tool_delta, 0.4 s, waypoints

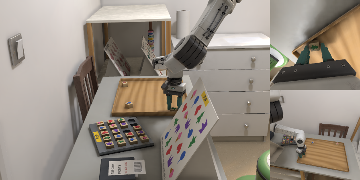R 168 630 1397, 0 100 0, -90 0 45, 40. Base. Camera 660, -1 36 93, 100 3 0

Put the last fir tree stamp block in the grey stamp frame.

R500500500500500500460 B500500500
